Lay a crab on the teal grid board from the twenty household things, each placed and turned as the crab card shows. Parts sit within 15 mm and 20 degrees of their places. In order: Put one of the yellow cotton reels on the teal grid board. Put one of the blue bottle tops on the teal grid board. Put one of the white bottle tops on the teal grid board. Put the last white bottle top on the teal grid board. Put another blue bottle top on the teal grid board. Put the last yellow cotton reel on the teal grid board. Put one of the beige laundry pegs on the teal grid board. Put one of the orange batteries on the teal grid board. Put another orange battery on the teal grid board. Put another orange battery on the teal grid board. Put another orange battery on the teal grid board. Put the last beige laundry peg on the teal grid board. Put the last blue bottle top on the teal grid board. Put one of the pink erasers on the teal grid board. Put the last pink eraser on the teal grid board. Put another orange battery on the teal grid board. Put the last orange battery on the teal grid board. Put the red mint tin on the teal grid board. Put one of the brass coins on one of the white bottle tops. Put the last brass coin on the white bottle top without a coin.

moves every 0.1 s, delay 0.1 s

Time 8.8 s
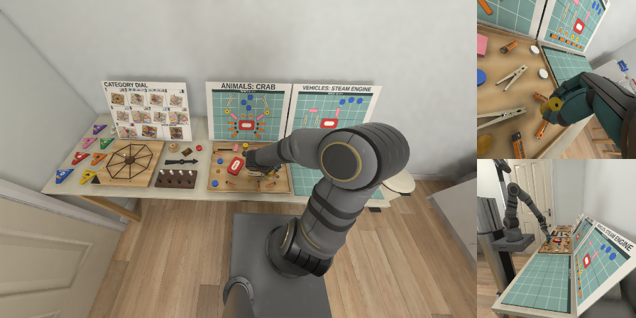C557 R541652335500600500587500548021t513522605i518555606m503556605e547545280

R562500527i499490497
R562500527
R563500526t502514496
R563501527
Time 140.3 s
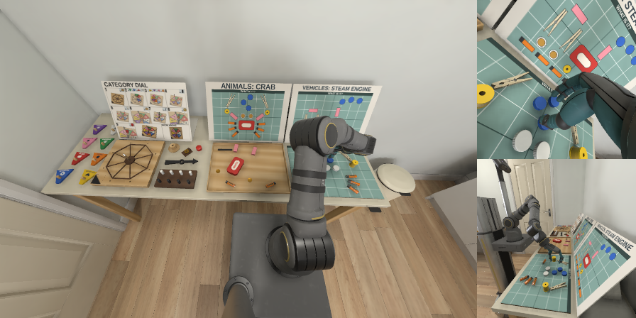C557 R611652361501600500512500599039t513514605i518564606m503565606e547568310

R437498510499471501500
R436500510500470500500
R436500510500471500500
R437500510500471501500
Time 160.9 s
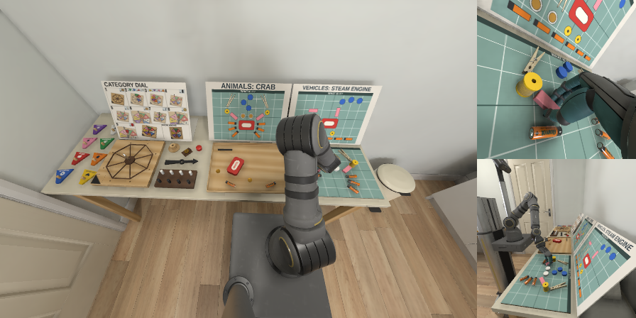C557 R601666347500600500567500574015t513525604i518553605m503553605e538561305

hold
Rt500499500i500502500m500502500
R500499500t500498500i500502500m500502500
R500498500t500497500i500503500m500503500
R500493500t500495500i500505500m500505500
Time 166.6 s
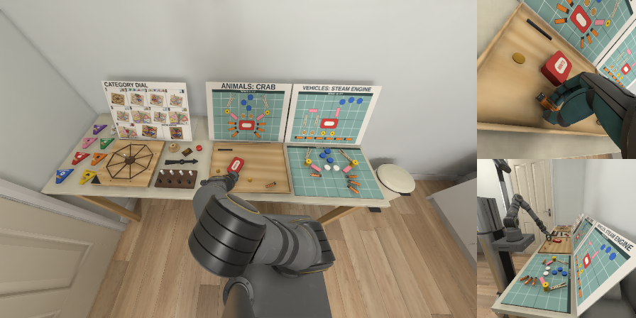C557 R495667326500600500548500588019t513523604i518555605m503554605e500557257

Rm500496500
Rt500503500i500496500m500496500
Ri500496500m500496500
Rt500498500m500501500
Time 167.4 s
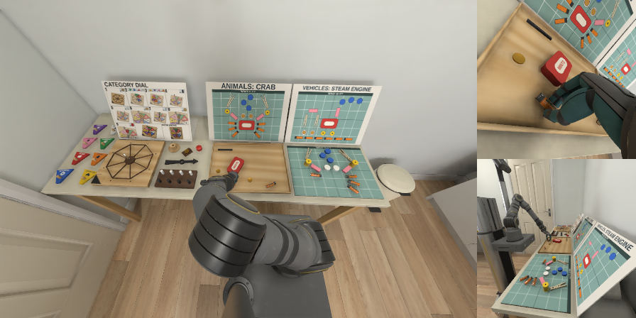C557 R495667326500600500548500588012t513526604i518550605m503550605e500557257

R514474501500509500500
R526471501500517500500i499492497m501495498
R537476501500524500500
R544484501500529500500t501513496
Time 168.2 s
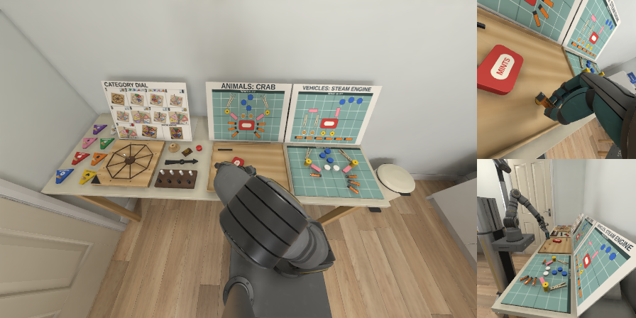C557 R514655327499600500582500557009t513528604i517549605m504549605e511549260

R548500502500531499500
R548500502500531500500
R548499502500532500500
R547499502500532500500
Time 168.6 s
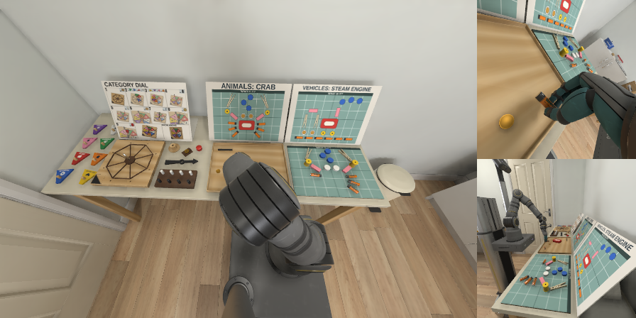C557 R531655327500600500598500522009t513528604i517549605m504549605e510550266

R547499502500531500500
R547500502500531500500
R548500502500531500500
R548500502500532500500
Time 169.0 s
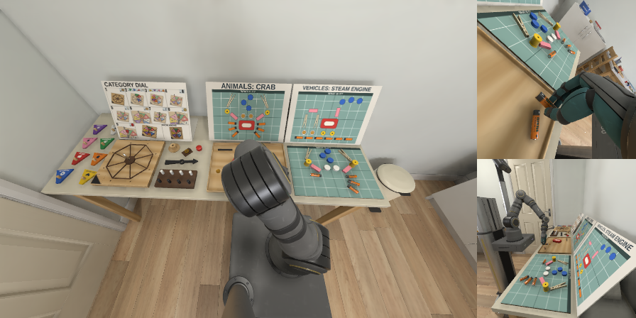C557 R548655328500600500599500483009t513528604i517549605m504549605e510553275

R547500501500531500500
R547500501500531500500
R547499501499531500500
R548499502500532499500
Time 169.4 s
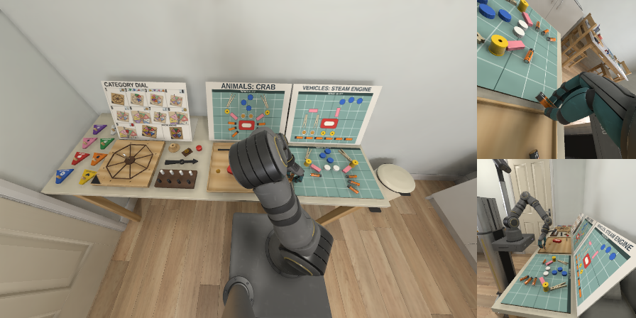C557 R565655328500600500585501447009t513528604i517549605m504549605e513557288

R548500502500531499500
R547502502500531499500
R546505502500530500500
R544509501500529500500
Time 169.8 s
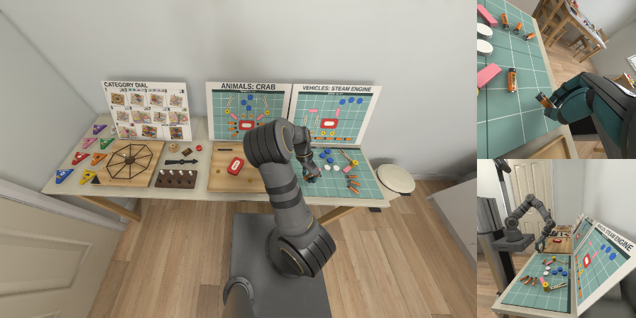C557 R581655329500600500558500419009t513528604i517549605m504549605e520564301

R536515501501524500500
R526518500501517500500
R514514500501509500500
hold
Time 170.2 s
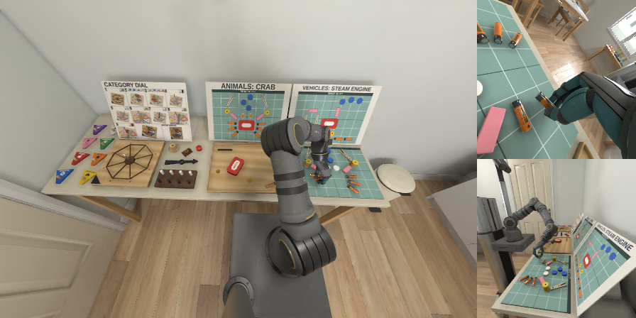C557 R595660329500600500530500405009t513528604i517549605m504549605e531572312

hold
R500500500500500500500
hold
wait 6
R500506500
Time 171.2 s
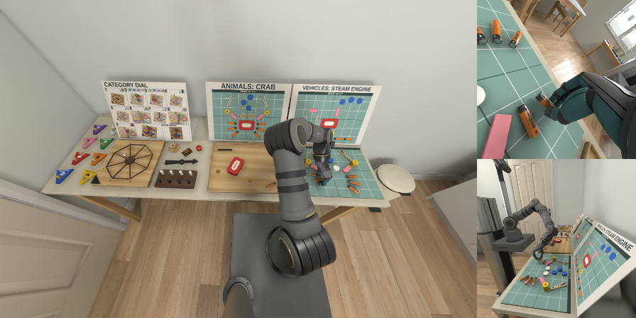C557 R596662329500600500527500404009t513528604i517549605m504549605e533574313

R501513500
R501515500
R501511500
R500505500
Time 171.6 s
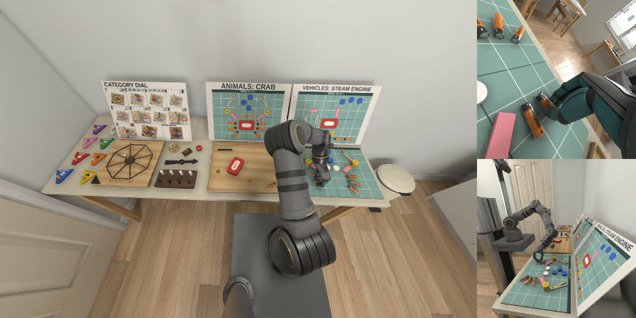C557 R596666329500600500527500404009t513528604i517549605m504549605e533576314

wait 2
R500501500t501510497i500494498m500496498
Rt500503499i500498499m500499499
Rt500499500i500501500m500501500
R500500500t500499500i500501500m500502500
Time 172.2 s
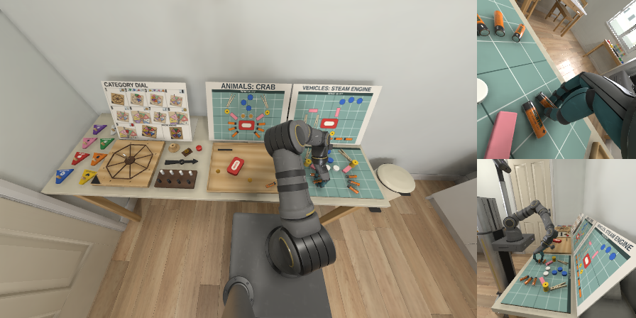C557 R596667329500600500527500404010t513527604i518550605m504549605e534577315

Rt500498500i500502500m500502500
R500497500t500498500i500503500m500503500
R500491500t500495500i500505500m500506500
R498482500i500505500
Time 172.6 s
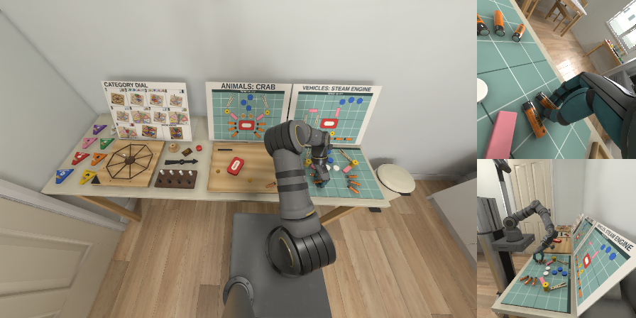C557 R596667329500600500527500404014t513525604i518552605m504552605e533576315

R491471499500499500500
R480465499500498500500
R465467498500496500500
R451475498500494500500
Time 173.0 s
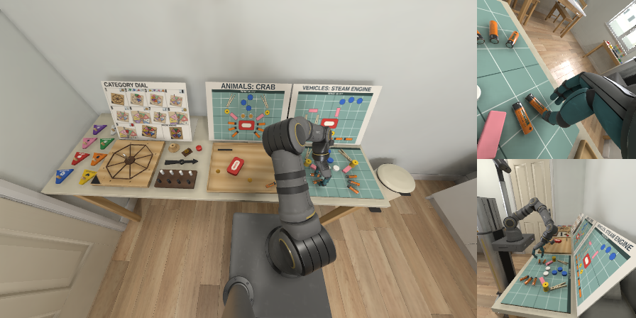C557 R593658329500600500528500404023t513521604i518557605m504557605e530571311

R442485497499493500500
R438494497499492500500
R437499497499492500500
R437500497499492501500
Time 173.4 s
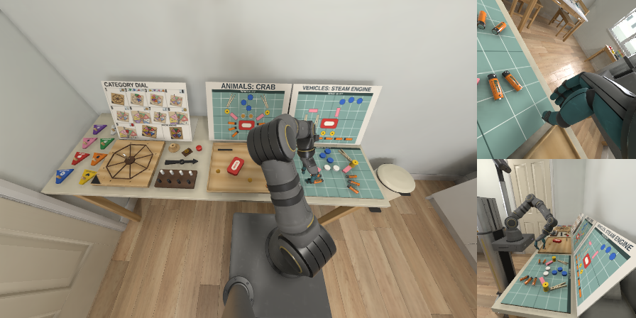C557 R574651328501600500536500407023t513521604i518557605m504557605e520563300

R438501497499493501500i500501500
R442503497500493501500
R452506497500494501500
R465508498500496501500
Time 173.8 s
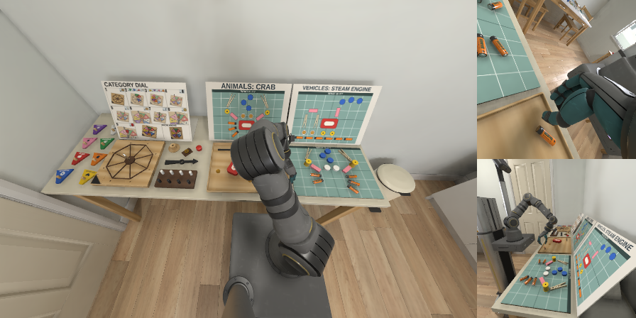C557 R552652327500600500545500410024t513521604i518557605m504557605e512559291

R480507499
hold
hold
R501500500500500500500
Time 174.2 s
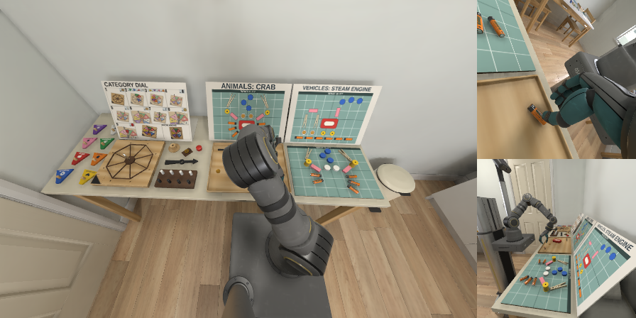C557 R542654326500600500548500412024t513521604i518558605m504557605e509560288

hold
R501501500
R501510501500499500500
R501520501
R501528501
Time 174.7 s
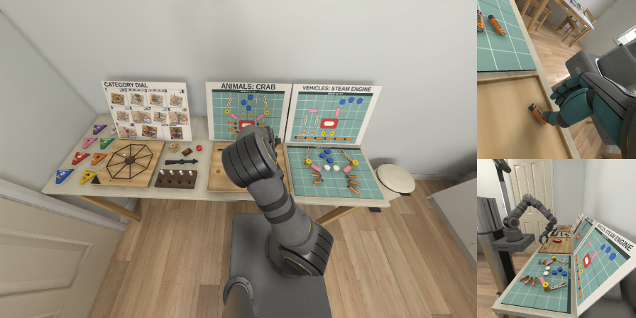C557 R542655326500600500548500412024t513521604i518558605m504557605e509560289

R501529500
R501524500
R501517500
R501509500
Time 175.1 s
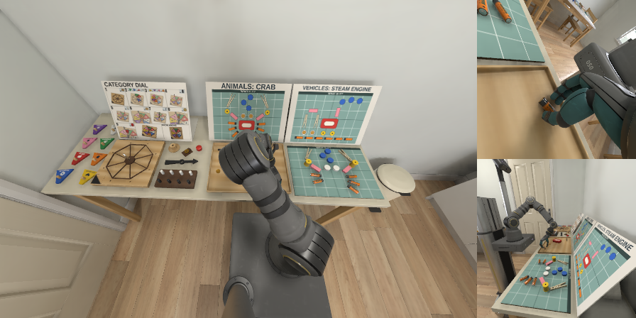C557 R543665326500600500549500413024t513521604i518558605m504557605e506566293

hold
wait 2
Rt500502500i500499500m500498500
Rt500504500i500497500m500496500
hold
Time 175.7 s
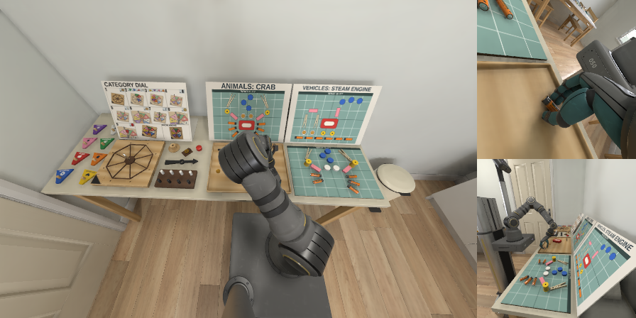C557 R543667326500600500549500413024t513521604i518558605m504557605e506567294

Rt499504500i500497500m500496500
Ri500497500m500496500
Rt500503500i500497500m500496500
Rt500503500i500497500m500496500
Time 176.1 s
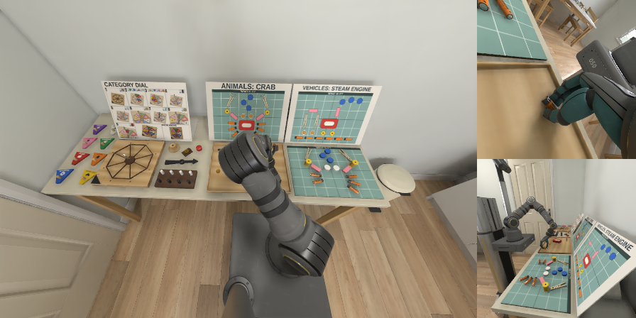C557 R543667326500600500549500413015t513526604i518554605m504552605e506567294

Rt500503500i500497500m500496500
Rt500499500i500497500m500501500
hold
R500498500t500506498m500498499
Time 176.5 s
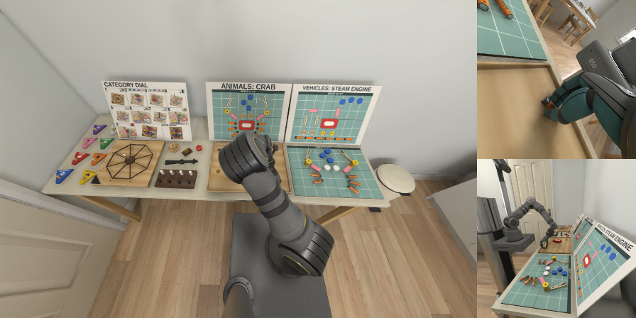C557 R543667326500600500549500413012t513526605i518551605m504550606e506567294

R501491500t501513496i500496498m500495498
R505482500t502517495i500493497m500494498
R517473499500498500500t502514496
R532469498500496500500t501513496i499492497m500494498
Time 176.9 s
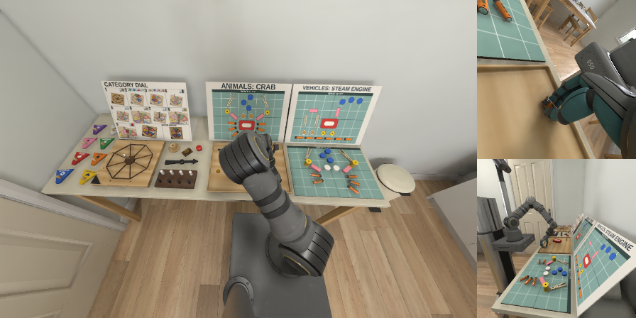C557 R543664326500600500549500413009t513528604i518551605m504550605e507566293

R549475497499494500500
R561485496499493500500
R567494495499492500500
R569498495500492500500
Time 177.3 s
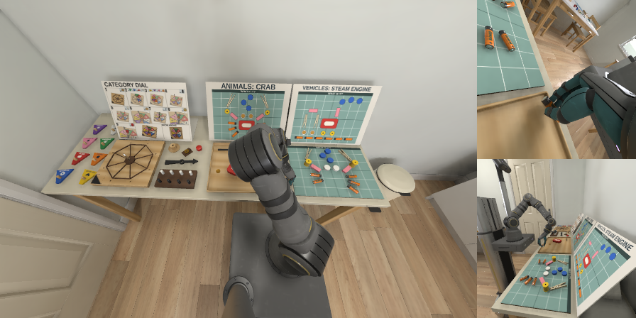C557 R557656325500600500554500416009t513529604i517551605m504549605e512560292

R569499495500492500500
R569501495500492499500
R568504495500492499500
R564509496501492499500
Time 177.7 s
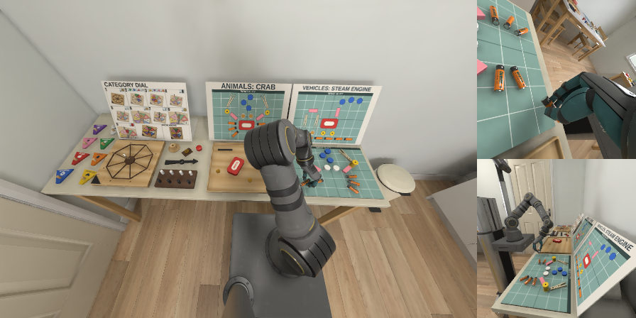C557 R582655323499600500562500421009t513529604i517551605m504549605e520560298

R551515496501494499500
R535519498501496499500
R518516499
R507508500500499500500
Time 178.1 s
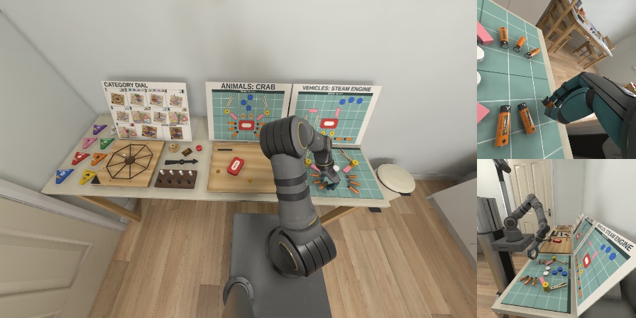C557 R600660322500600500567500426009t513529604i517551605m504549605e529564306

R502502500
hold
hold
R500507501
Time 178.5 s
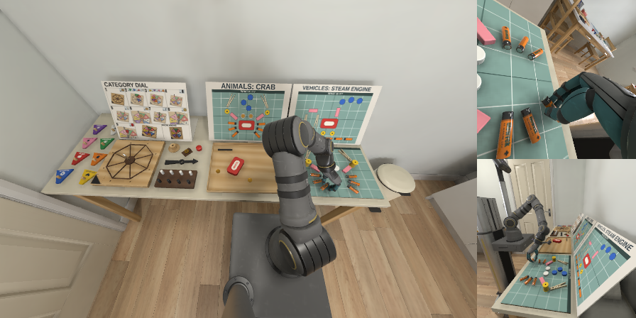C557 R602662322500600500568500427009t513529604i517551605m504549605e530566307

R501513500
R501515500
R501511500
R500506500
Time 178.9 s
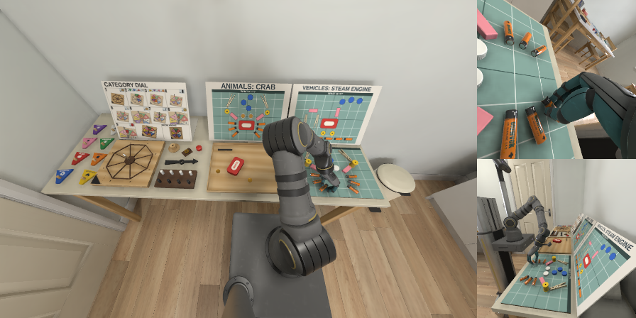C557 R602666322500600500568500427009t513529604i517551605m504549605e531568309

hold
Rt500512496m500494497
hold
hold
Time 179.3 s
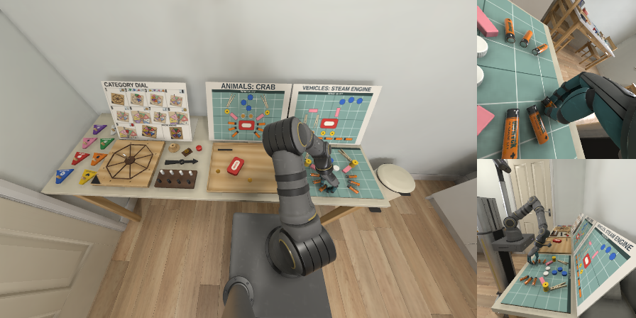C557 R602667322500600500568500427009t513529604i517551605m503549605e531569310

Rt500506498i500496499m500497499
R500501500t501500500i500500501m500500501
Rt500499500i500501500m500501500
Rt500499500i500502500m500502500
R500500501t500498500i500502500m500502500
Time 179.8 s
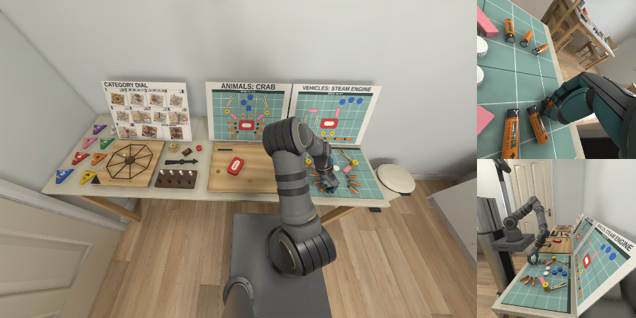C557 R602667322500600500568500427011t513527604i517552605m503550606e531569310

R500497500t500497500i500503500m500503500
R500489500t500495500i500505500m500507500
R498480501m500506500
R490468503500499500500i501502500
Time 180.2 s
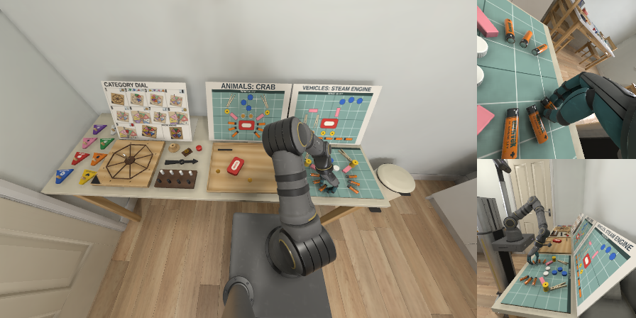C557 R602666322500600500568500427017t513524604i517555605m503554605e530568309

R478461506500498500500
R462464511500496500500
R449474515500495500500
R440486517499494500500
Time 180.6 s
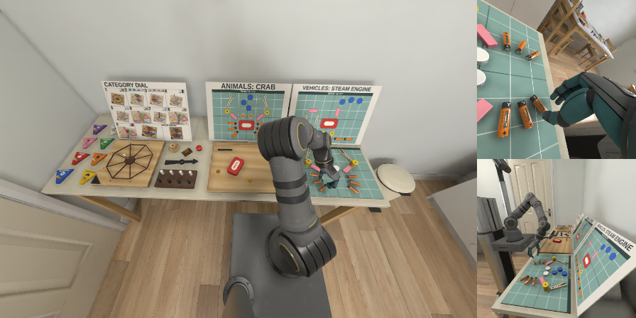C557 R596653324500600501570500428023t513522604i518557605m503558606e525561301

R436494518499494500500i500501500
R434499519499494500500
R434500519500494500500
R434500519500494501500
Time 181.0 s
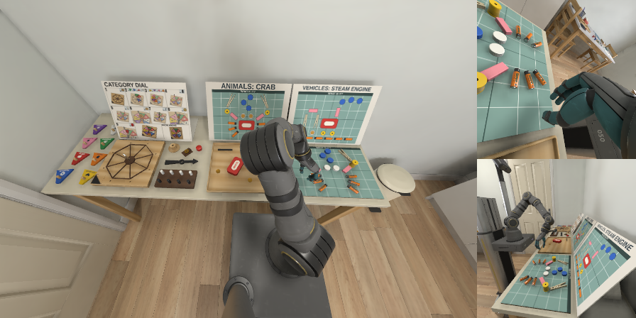C557 R574650330501600500575500434024t513522604i518558605m503558606e516558292

R435500518500494501500
R435500519500493501500
R434500519500493501500
R434500519500494501500
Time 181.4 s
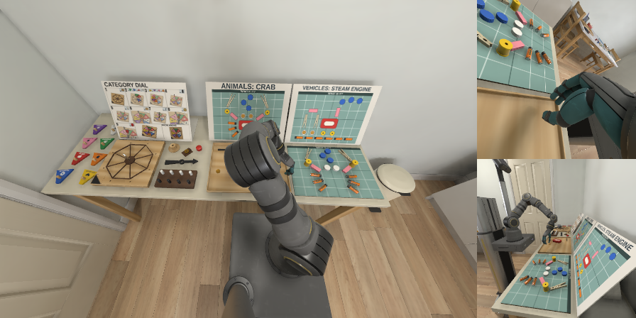C557 R550650337501600500580500440024t513522604i518558605m503558606e509559288

R434500519500494501500
R435500519500494500500
R435501519500493500500
R437502518500494501500
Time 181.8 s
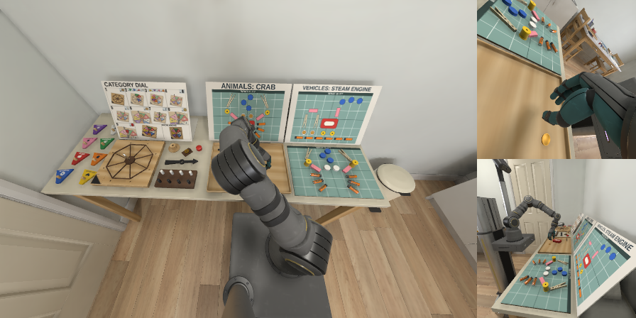C557 R526650344501600500584500446024t513522604i518558605m503558606e503564287

R440505517500494501500
R451509514500495501500
R464513511
R481510506500498501500
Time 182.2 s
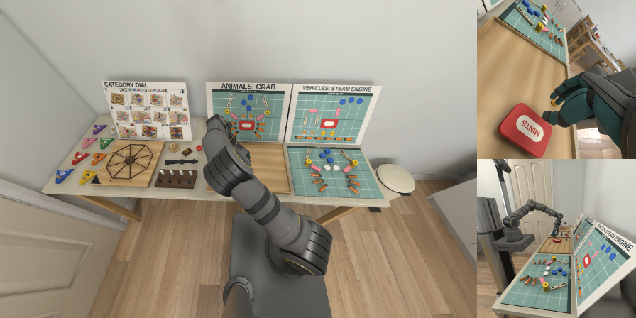C557 R505651349501600500588499453024t513522604i518558605m503558606e497573290

R493505503
hold
hold
hold
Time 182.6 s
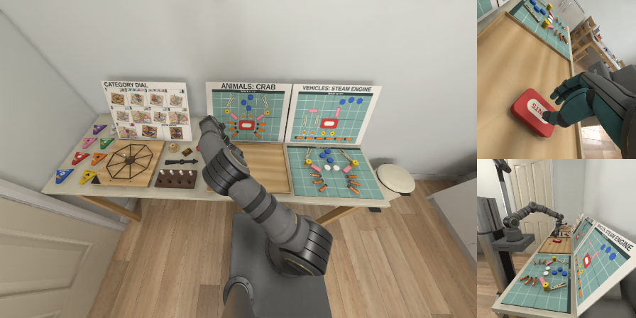C557 R500654351500600500589500454024t513522604i518558605m503558606e496577292

hold
hold
R502499501
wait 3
R500502499t500496500i500503500m500503499
R500504499t500491500i500508500m500509499
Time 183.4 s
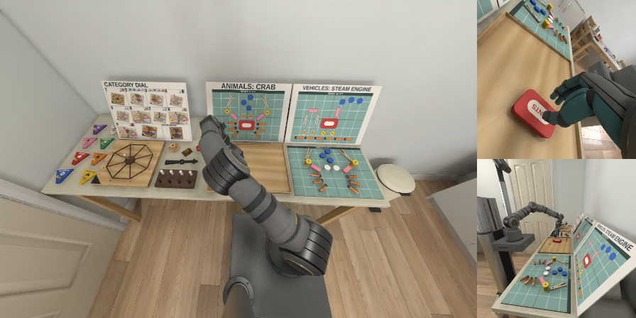C557 R500654351500600500589500454024t513522604i518558605m503558606e496577292

R501507499t500486500i500514500m500514500
R501509500t500482500i500517500m500517500
R502514501t500484500i500515500m500515500
R501518501
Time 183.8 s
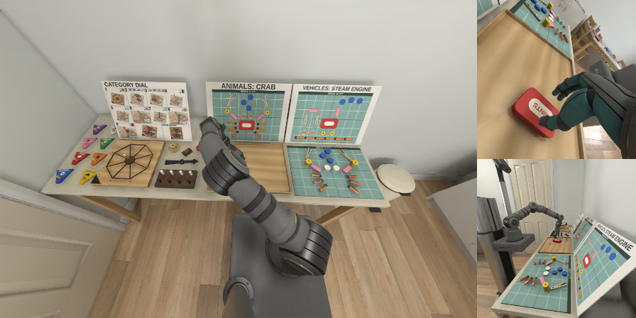C557 R500656351500600500589500454049t513509604i518571605m503571605e496578292

R501521501
R501521500
R501517500
R501512500
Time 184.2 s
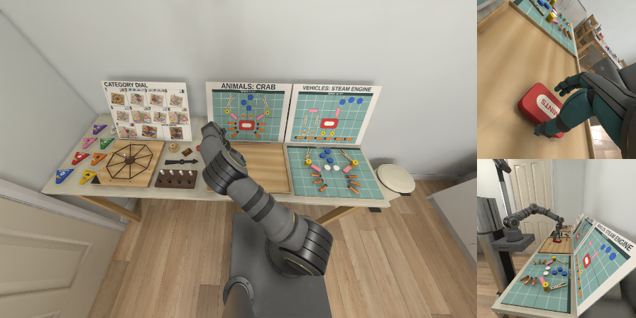C557 R500663351500600500589500454069t513499604i518580605m503580605e495581294

R500506500
hold
hold
R501500500
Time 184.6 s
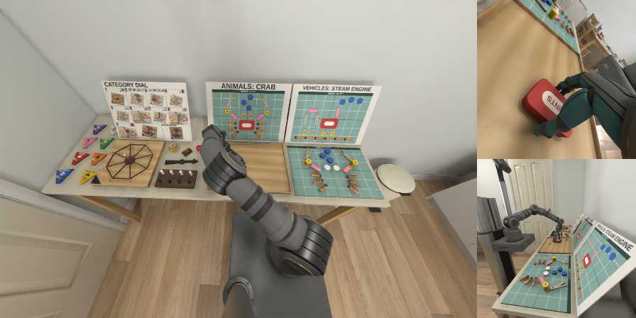C557 R500666351500600500589500454069t513498604i518580605m503580605e495583294

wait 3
Rt500506500i500495500m500494500
hold
Rt500506500i500495500
Rt500506500i500495500m500495500
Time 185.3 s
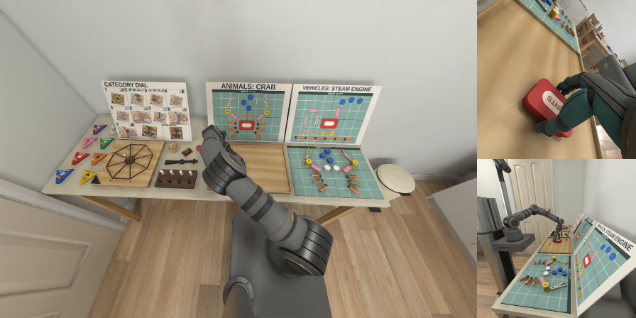C557 R500667351500600500589500454060t513503604i518576605m503575605e495583294

Rt500506500i500494500m500495500
Rt500505500m500495500
Ri500498500m500499500
Rt500511500i499494500m500498500
Rt501519499i499489500m500495500
Rt501521498i499487499m500494499
Rt501521497i500486499m501492499
Rt501520497
R501495500500501500500
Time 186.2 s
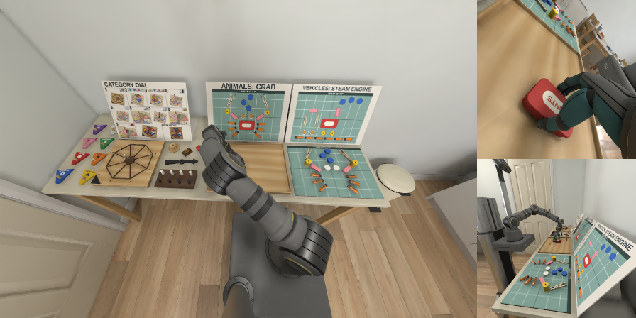C557 R500667351500600500589500454051t513508605i518572605m503572605e495583294

R502486500
R511476499500503500500
R524469497500506500500
R541471495500511500500
